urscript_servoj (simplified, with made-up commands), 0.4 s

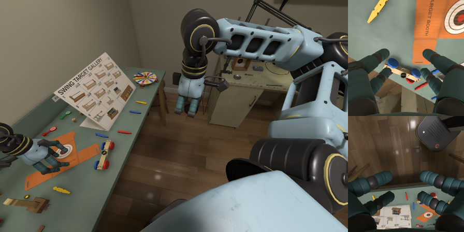R joints 126 70 -101 132 -66 99 113, 334 -232 317, 0 0 -100, -64 77 0, 35, tips 19 -26 110, 19 26 110, -19 26 110, -19 -26 110. L joints 83 52 -93 88 -86 76 35, 521 248 122, 0 -16 -99, 100 2 0, 51, tips 19 34 131, 19 -34 131, -19 -34 131, -19 34 131. Torso joints 746. Base. Head -32 50. Camera 119 -41 622, 54 -34 -77, -53 -85 0
right: servoj([2.1941, 1.2237, -1.7598, 2.2998, -1.1466, 1.7280, 1.9643])
right: rq_move(175)
right: set_thumb([0.019, -0.026, 0.110])
right: set_index([0.019, 0.026, 0.110])
right: set_middle([-0.019, 0.026, 0.110])
right: set_ring([-0.019, -0.026, 0.110])
left: servoj([1.4493, 0.9134, -1.6274, 1.5288, -1.5083, 1.3199, 0.6170])
left: rq_move(138)
left: set_thumb([0.019, 0.034, 0.131])
left: set_index([0.019, -0.034, 0.131])
left: set_middle([-0.019, -0.034, 0.131])
left: set_ring([-0.019, 0.034, 0.131])
set_torso([0.746])
set_base([0.000, 0.000, 0.0000])
set_head([-0.5560, 0.8725])

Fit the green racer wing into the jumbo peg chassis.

right: servoj([2.1998, 1.2202, -1.7552, 2.2948, -1.1387, 1.7346, 1.9648])
right: rq_move(174)
right: set_thumb([0.019, -0.026, 0.109])
right: set_index([0.019, 0.026, 0.109])
right: set_ring([-0.019, -0.027, 0.110])
left: servoj([1.5803, 1.0959, -1.6603, 1.4404, -1.5051, 1.4144, 1.0301])
left: rq_move(137)
set_torso([0.742])
set_base([0.000, 0.000, -0.0002])
